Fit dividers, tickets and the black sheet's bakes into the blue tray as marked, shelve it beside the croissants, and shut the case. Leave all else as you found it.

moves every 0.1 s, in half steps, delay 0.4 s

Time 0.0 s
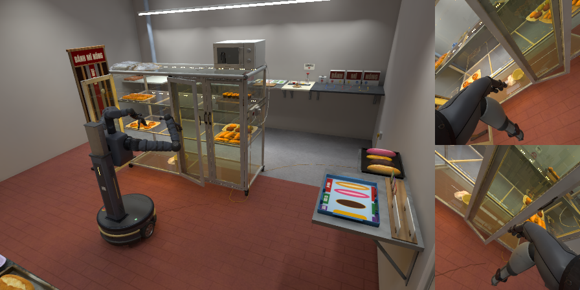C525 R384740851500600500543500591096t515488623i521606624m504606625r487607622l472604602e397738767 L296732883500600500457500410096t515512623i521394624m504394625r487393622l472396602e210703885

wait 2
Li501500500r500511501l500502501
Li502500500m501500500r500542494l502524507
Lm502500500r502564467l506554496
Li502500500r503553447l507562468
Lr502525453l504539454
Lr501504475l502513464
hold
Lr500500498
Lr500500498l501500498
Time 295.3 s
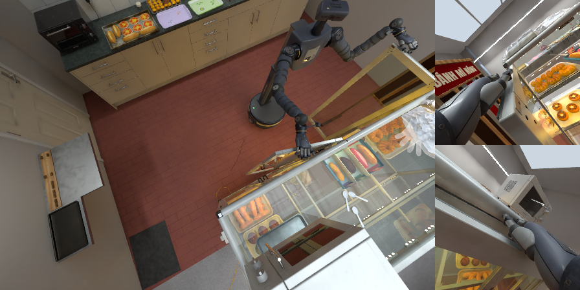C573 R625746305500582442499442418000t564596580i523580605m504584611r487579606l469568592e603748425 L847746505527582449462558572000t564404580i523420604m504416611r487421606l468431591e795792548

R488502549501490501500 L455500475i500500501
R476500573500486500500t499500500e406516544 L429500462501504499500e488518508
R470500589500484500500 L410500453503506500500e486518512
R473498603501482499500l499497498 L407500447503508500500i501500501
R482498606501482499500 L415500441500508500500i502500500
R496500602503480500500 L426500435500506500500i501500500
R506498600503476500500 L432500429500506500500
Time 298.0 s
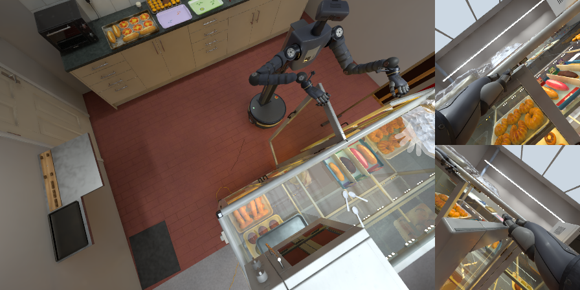C573 R672746399539582458555443439000t564595580i523580605m504584611r487579606l468569591e563748452 L800747410514583446480556580000t564404580i524420605m505416611r487421606l468431591e781784505

R598502484 L508500483500502500500
R597502477 L504500490
R595500470 L504498496
R592500465
R589500457i501501501
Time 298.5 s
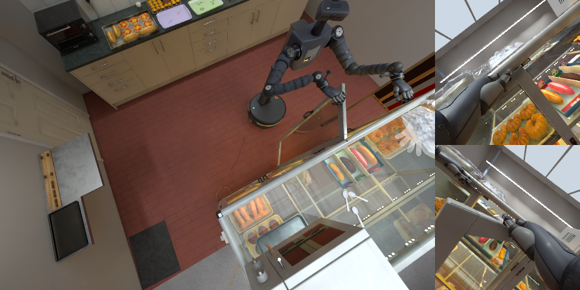C573 R699747399539582458556443439000t564595580i523580605m504584611r487579606l468569591e591755431 L803747401513582445481557580000t564404580i524420605m505416611r487421606l468431591e780780501

R586500451e582490488
R578500447i500501500m501501500e572490493
R568500446e564490496
R554500450
R542498454
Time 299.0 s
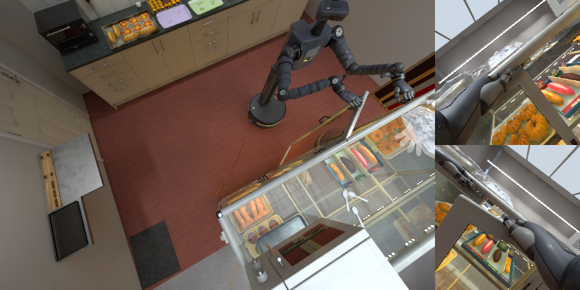C573 R721747391538582458556443439000t564595580i523580605m504583611r487579606l468569591e617757423 L803747400513582445482557580000t564404580i524420605m505416611r487421606l468431591e780778500

R532498459
R527500465
R521500471
R517500475
R511500483
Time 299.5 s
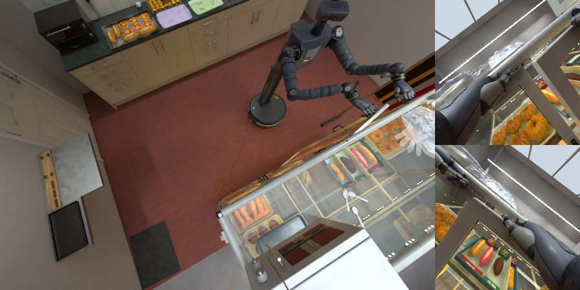C573 R740747376538583459556444439000t564595580i523581605m505584611r487579606l468569591e634754422 L804747400513582445482557580000t564404580i524420605m505416611r487421606l468431591e780779500

R505498491
R501498496
hold
hold
hold
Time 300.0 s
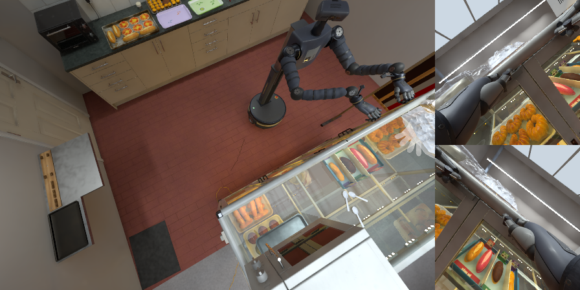C573 R745747369539582458556443439000t564595580i523581605m505584611r487579606l468569591e640753422 L804747400513582445482557580000t564404580i524420605m505416611r487421606l468431591e780778500

hold
L499500501
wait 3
R488504522 L490502523
R478508545 L478508545
R467510565e459516498 L466510564
R462512574e453512498 L459510574
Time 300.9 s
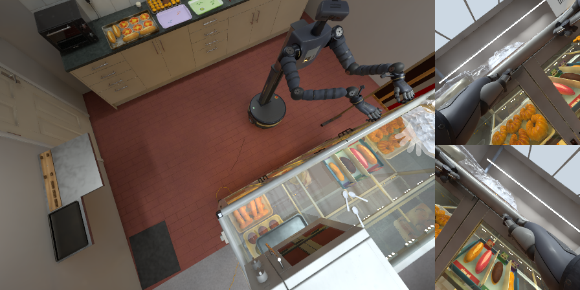C573 R745747369539582458556443440000t564595580i523581605m505584611r487579606l468569591e641753422 L803747400513582445482557580000t564404580i524420605m505416611r487421606l468431591e780779500

R459514577 L458514578
R459516577 L459516577
R459514577 L461516575
R462514574 L462514574
R473510556 L470510557
